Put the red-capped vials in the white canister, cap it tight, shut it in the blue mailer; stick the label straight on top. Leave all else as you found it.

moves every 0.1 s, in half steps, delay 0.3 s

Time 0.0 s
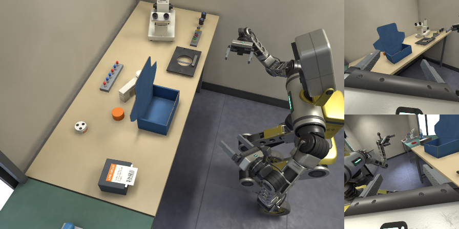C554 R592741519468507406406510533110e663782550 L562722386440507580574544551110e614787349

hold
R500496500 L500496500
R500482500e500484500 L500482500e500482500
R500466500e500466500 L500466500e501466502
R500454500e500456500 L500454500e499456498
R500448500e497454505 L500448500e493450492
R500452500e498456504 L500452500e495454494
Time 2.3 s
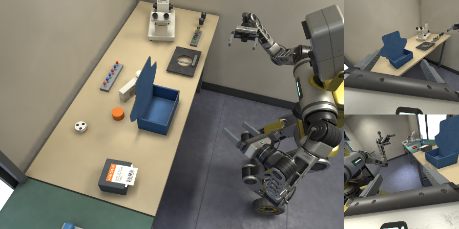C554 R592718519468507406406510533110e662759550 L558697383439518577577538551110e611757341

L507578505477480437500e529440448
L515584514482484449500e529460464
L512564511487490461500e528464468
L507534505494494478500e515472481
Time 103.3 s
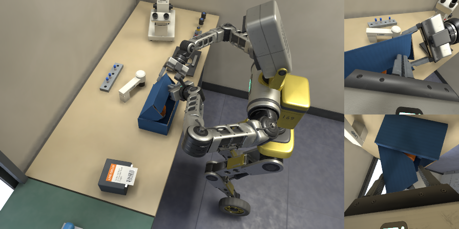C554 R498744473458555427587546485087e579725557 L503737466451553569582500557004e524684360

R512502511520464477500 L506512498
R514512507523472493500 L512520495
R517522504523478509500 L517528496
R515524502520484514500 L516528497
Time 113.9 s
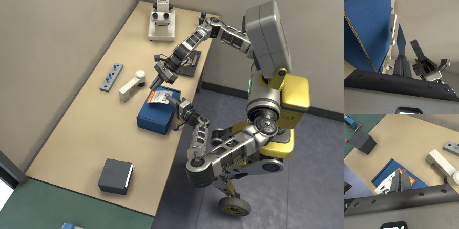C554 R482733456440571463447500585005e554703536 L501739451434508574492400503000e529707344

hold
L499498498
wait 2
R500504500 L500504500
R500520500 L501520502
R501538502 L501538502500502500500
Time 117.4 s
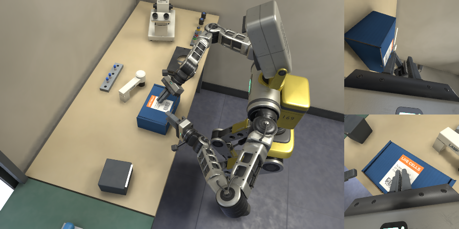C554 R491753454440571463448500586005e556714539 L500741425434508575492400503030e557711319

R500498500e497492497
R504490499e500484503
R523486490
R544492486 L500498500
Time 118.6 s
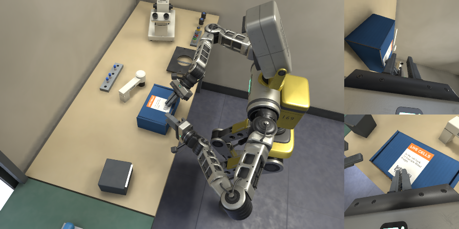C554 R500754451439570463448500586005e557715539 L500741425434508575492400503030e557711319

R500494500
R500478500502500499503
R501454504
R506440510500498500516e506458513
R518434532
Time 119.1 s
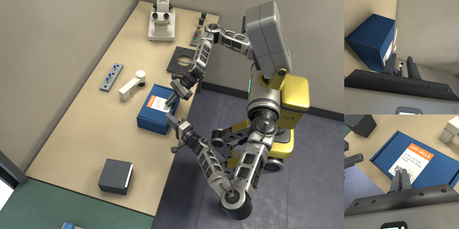C554 R500752451439571464448500586006e557714539 L500741425434508575492400503030e557711319

R529432554500500500516
R535434565
R535436565500500500512
R531442557
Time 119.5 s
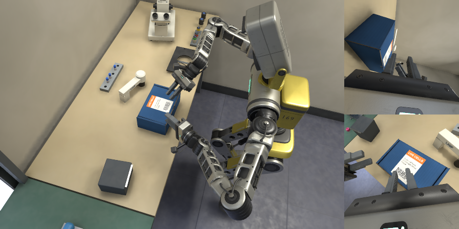C554 R503740456440571463448500585036e559707543 L500741425434508575492400503030e557711319

R525452547
R515472527
hold
hold
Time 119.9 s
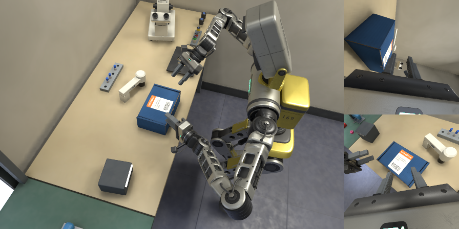C554 R510727469439571463448500585050e571701553 L500741425434508575492400503030e557711319

hold
hold
hold
hold
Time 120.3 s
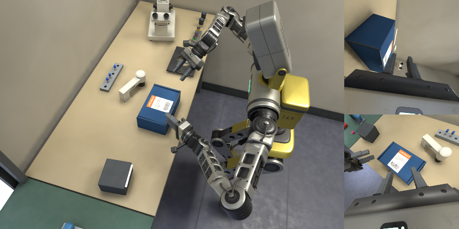C554 R512724471440571463448500585050e574700556 L500741425434508575492400503030e557711319

hold
hold
hold
hold
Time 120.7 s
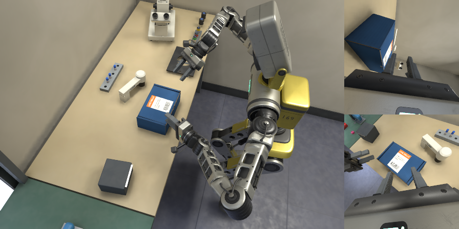C554 R512725471440571463448500585050e574700556 L500741425434508575492400503030e557711319

hold
hold
hold
hold
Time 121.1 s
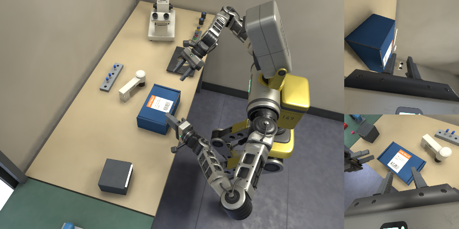C554 R512725471440571463448500585050e574700556 L500741425434508575492400503030e557711319

done
